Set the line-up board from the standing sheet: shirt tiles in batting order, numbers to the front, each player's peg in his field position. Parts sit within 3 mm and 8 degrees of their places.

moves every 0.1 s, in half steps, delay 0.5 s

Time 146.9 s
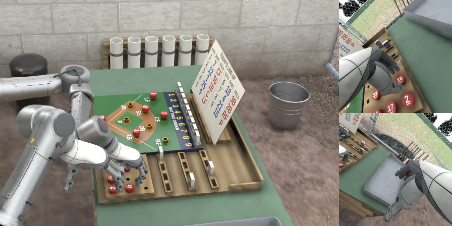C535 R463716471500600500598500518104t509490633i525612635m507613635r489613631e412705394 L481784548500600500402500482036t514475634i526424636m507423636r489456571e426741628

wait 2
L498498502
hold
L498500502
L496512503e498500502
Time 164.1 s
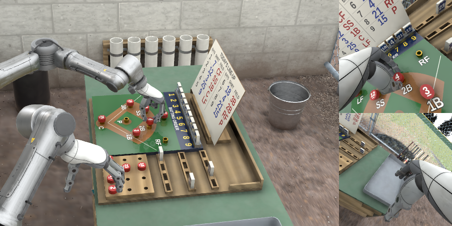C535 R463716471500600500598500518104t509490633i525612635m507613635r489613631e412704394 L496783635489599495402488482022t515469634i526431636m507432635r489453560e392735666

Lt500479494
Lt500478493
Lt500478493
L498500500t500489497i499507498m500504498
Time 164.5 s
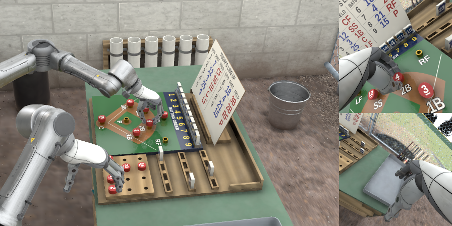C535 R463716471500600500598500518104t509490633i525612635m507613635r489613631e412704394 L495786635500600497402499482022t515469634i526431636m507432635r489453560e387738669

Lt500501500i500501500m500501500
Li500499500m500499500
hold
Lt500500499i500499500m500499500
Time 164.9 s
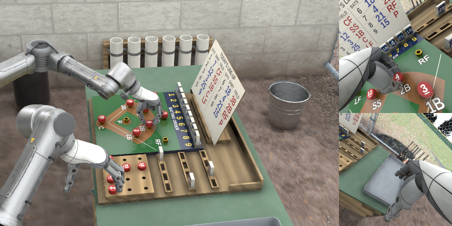C535 R463716471500600500598500518104t509490633i525612635m507613635r489613631e412704394 L495786635501600497402500482022t515469634i526431636m507432635r489453560e387738669

Lt500501500i500499500m500499500
Lt499504500i500495500m500494500
Lt499505501i499494500m500492500r500502505
Lt500503500i500496500m500495500
L498494500t500500499r500501506
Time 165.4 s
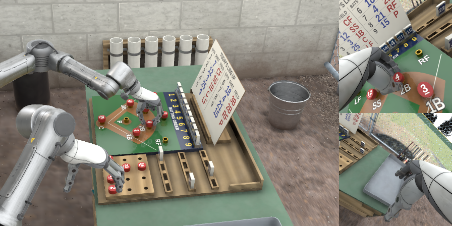C535 R463716471500600500598500518104t509490633i525612635m507613635r489613631e412704394 L495786635501600497402500482026t515472634i526429636m507430635r489453560e387738669

L498484500t500499500r500501506
L495470495
L485458482r500501503
L472456462r500501502
L456472436502500502500
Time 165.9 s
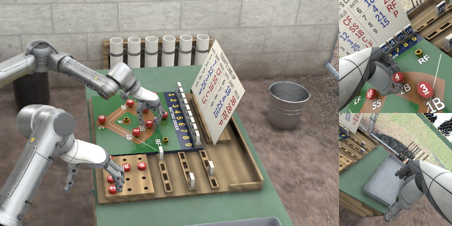C535 R463716471500600500598500518104t509490633i525612635m507613635r489613631e412704394 L495786635501600497402500482036t514476634i526423636m507423635r489455565e387738669

L443490416
L438500408e510498497
L437502406
L437502406
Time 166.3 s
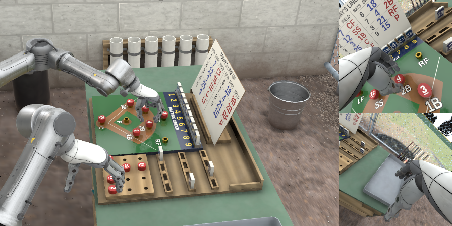C535 R463716471500600500598500518104t509490633i525612635m507613635r489613631e412704394 L493780633501600497402500482035t514475634i526423636m507423635r489456570e386735669

L437502406500502502500
L438502410
L443504416500500502500
L448508427
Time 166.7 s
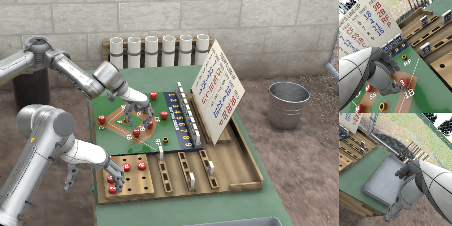C535 R463716471500600500598500518104t509490633i525612635m507613635r489613631e412704394 L481778615501600499402500482035t514475634i526423636m507423635r489457571e387734669

L458512440
L471518458500502502500
L480524475
L488522488
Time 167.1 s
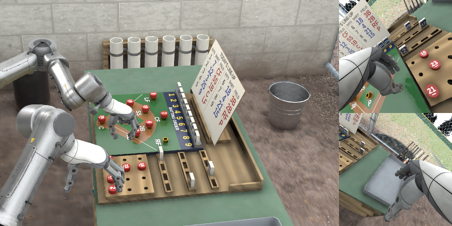C535 R463716471500600500598500518104t509490633i525612635m507613635r489613631e412704394 L469778596501600499402501482035t514475634i526423636m507424635r489457571e393737665

L493514495500500500500
hold
hold
hold
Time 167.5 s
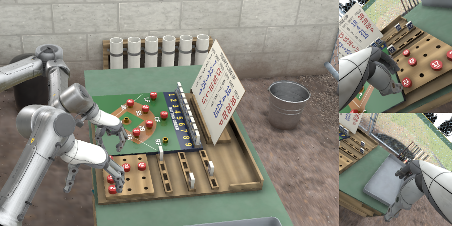C535 R463716471500600500598500518104t509490633i525612635m507613635r489613631e412704394 L461781585500600500402500482035t514475634i526423636m507424635r489457571e398741662

hold
hold
L500500502
hold
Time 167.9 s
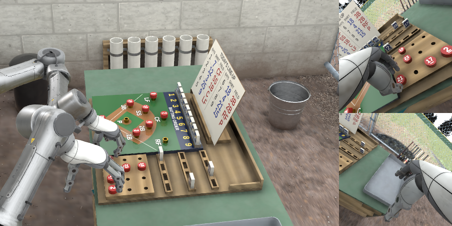C535 R463716471500600500598500518104t509490633i525612635m507613635r489613631e412704394 L460784584500600500402500482035t514475634i526423636m507424635r489457571e398742661

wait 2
L496510501
L496522501e500508498
L496524501
L498516502t500497500i500504500m500502500
L498510502t501494500i500507500m500505500
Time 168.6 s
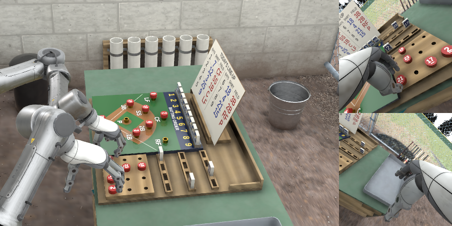C535 R463716471500600500598500518104t509490633i525612635m507613635r489613631e412704394 L461784584500600500402500482035t514475634i526423636m507424635r489457571e398742661

L498504500i500507500
Lt501495500i500507500m500505500
Lt500500499i499502499m500505500
Li499501499m500505500
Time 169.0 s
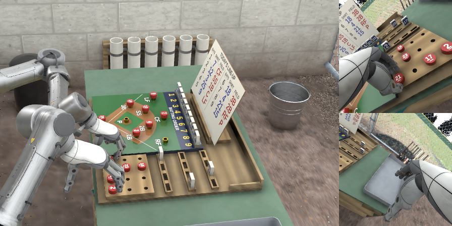C535 R463716471500600500598500518104t509490633i525612635m507613635r489613631e412704394 L460788584500600500402500482035t514475634i526424636m507424635r489457571e398744661

Lt501494499i499506499m499502499
Lt501485497i499510498m499504498r500500497
L496484501t502482496i499511497m499506497
L498464502t501483496r500500497
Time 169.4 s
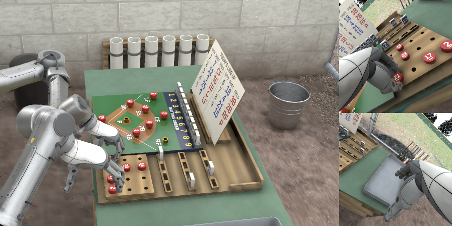C535 R463716471500600500598500518104t509490633i525612635m507613635r489613631e412704394 L461789584500600500402500482025t515471635i526430636m507429635r489457571e398745661

L505442505t501483496i498511497r500500497
L518432511t501483495r500500497
L545444528500500502500t501483495r500500497
L571466544501500506500t501483495i498512497m500506498r500499497
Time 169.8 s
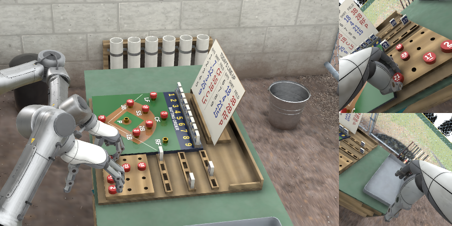C535 R463716471500600500598500518104t509490633i525612635m507613635r489613631e412704394 L461789584500600500402500482023t515470634i526431636m506431635r489457570e398744661

L587484556499500506500t501482495i498512496r500499497
L592494557499500504500t501480494i497514496m500508497r500499497e509492493
L592500557499500504500t501478493i497514495e520494485
L592500557499500504500t501478493r500499498e523498480
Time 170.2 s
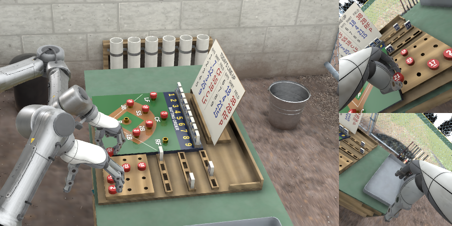C535 R463716471500600500598500518104t509490633i525612635m507613635r489613631e412704394 L463778586500600500402500482022t515469634i526431636m506431635r489457566e398736661

L587502556499498504500t501478493e531498475
L583500552500498502500t501478493r499498499
L574500545500500502500t501478493
L563502539500500502500t501478493
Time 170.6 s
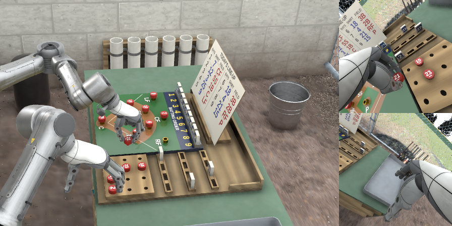C535 R463716471500600500598500518104t509490633i525612635m507613635r489613631e412704394 L482775597494600499402494483021t515469634i526431636m506431635r489455562e401734660

L549504531501500504500t501478493
L536506523501500504500t501478493
L520508515t500478493
L509508507500500500500t500478493
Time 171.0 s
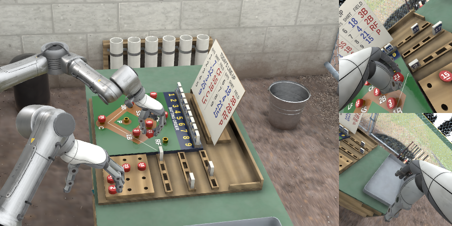C535 R463716471500600500598500518104t509490633i525612635m507613635r489613631e412704394 L500775608490599498402490482021t515469634i526431636m506431635r489454560e407733654

L503506504t500478493
Lt500478493
Lt500478493
Lt500478493
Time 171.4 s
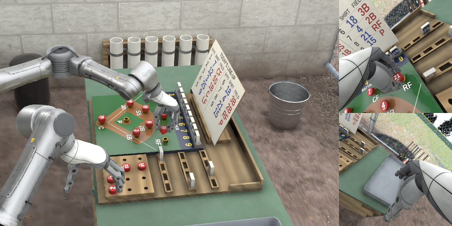C535 R463716471500600500598500518104t509490633i525612635m507613635r489613631e412704394 L510776614486599498403486482021t515469634i526431636m506431635r488453560e412733649

L496500501t500478493
L496512501498500498500t500478493
L498526500t500478493
L498526502498498500500t500478493
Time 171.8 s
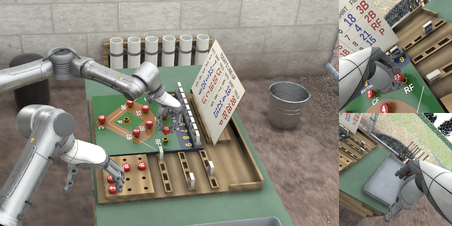C535 R463716471500600500598500518104t509490633i525612635m507613635r489613631e412704393 L511778614486599498403486482021t515469634i526431636m506431635r488453560e412734649

L498516500t499478493
L498506500499500496500t499479493
L496504499501502492500t499479493
L494506501502500488500t499479493
L492508501502500486500t499479493
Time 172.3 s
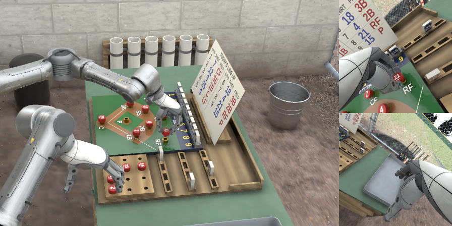C535 R463716471500600500598500518104t509490633i525612635m507613635r489613631e412704393 L511781614486599497403486482021t515469634i526431636m506431635r488453560e412736649

L490510501502500486500t499478493
L490512500502500488500t499478493
L494508499t499478493
L496502501500500498500t499479493
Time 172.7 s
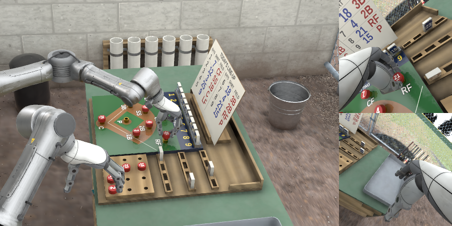C535 R463716471500600500598500518104t509490633i525612635m507613635r489613631e412704393 L511783614490599497402489482021t515469634i526431636m506431635r488453560e410738651

Lt499479493
Lt498479493
Lt499484496i498511497m500506498
L498500500t499494499i499504499m500502499
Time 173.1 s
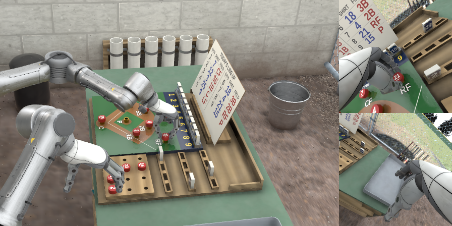C535 R463716471500600500598500518104t509490633i525612635m507613635r489613631e412704393 L510786614500600499402499482021t515469634i526431636m506431635r488453560e407741654

Lt500501500i500499500m500499500
hold
Li500499500m500499500
Lt500501500m500499500
Lt500503500i500497500m500497500
Lt499506500i499493499m500494500r500501503
Lt499504500r501503506
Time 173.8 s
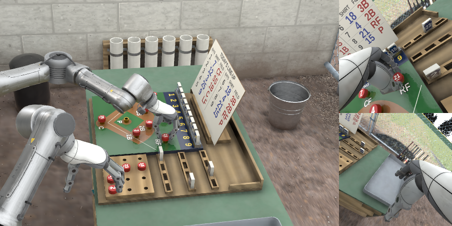C535 R463716471500600500598500518104t509490633i525612635m507613635r489613631e412704394 L510786614500600498402499482025t515471634i527429636m506430635r488453560e406741654

Lt500501500i499497499r501503507
L498496500r500502507
Li500501500m501500500
L498488500r500500503
L496480501e506486497
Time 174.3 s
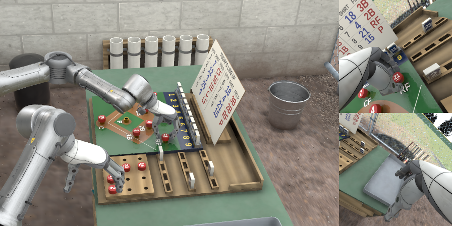C535 R463716471500600500598500518104t509490633i525612635m507613635r489613631e412704394 L510786614500600498402499482036t514476634i526423635m506424635r489455563e406742654

L493466493e506480497
L487456480e504476497
L475464455
L461482431502500500500
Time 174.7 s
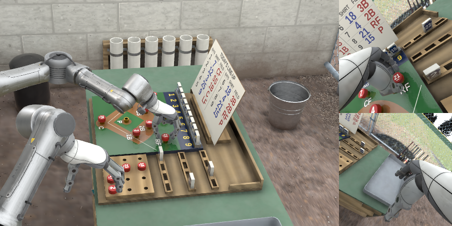C535 R463716471500600500598500518104t509490633i525612635m507613635r489613631e412704394 L510785614500600498402499482035t514475634i525423635m507424635r489457570e407741654

L453496418
L451502414
L453504416
L454502420
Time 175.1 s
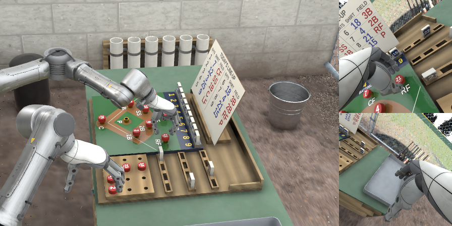C535 R463716471500600500598500518104t509490633i525612635m507613635r489613631e412704393 L508778609500600498402500482035t514475634i525424635m507424635r489457571e407737654

L459504427
L464510439e522502474
L473516456e517506479
L482522472
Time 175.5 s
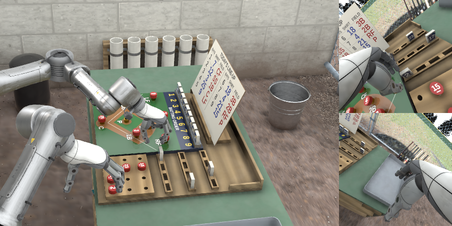C535 R463716471500600500598500518104t509490633i525612635m507613635r489613631e412704394 L498778592500600499402500482035t514475634i525424635m507424635r489457571e410738651

L489522483500500502500
L495516495
hold
L496502501
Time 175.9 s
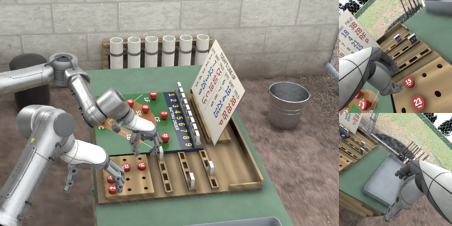C535 R463716471500600500598500518104t509490633i525612635m507613635r489613631e412704394 L491780578500600500402500482035t514475634i525424635m507424635r489457571e413740647

hold
hold
L498512502
L498524502
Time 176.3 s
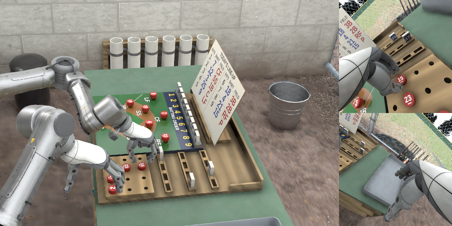C535 R463716471500600500598500518104t509490633i525612635m507613635r489613631e412704393 L490784576499600500402499482035t514475634i525424635m507424635r489457571e414742646

L498526502
L498516502500500498500t500498500i500501500m500501500
L498508502t501495500i500504500m500505500
Lt501495500i500504500
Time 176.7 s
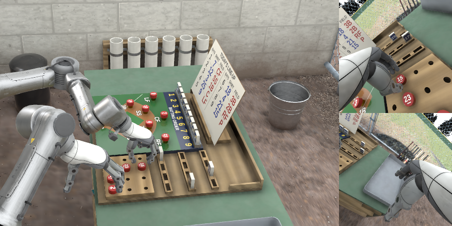C535 R463716471500600500598500518104t509490633i525612635m507613635r489613631e412704393 L490785576500600500402500482035t514475634i525424635m507424635r489457571e414743646

Lt501495500i500504500m500505500
L498500500t501496500i500504500m500505500
Lt500501500i500505500m499500500
Lt500495498i500501499m500502499
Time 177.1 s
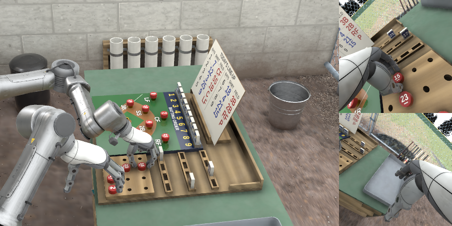C535 R463716471500600500598500518104t509490633i525612635m507613635r489613631e412704393 L490789576500600500402500482031t515473634i525425635m507425635r489457571e414746646

L496496503t501486496i499504499m500505498r500500498
L496482503t502483495i499505498m500506497r500500497
L498464502t501486496r500500497
L495444509t501487497i499508498m499507498r500500497
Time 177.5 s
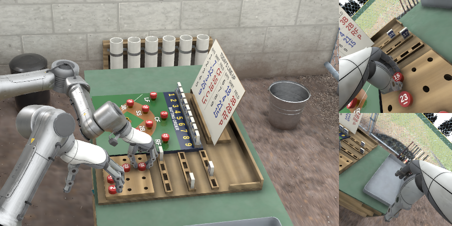C535 R463716471500600500598500518104t509490633i525612635m507613635r489613631e412704393 L490790576500600500402500482025t515471635i526429636m507429636r489457571e414746646

L491432524t501487497r500500497
L484442555500500502500t501487497m500507498r500500497e475456534
L478464584501500504500t501487496i499507498r500499497
L475484601499500506500t501486496r500499497
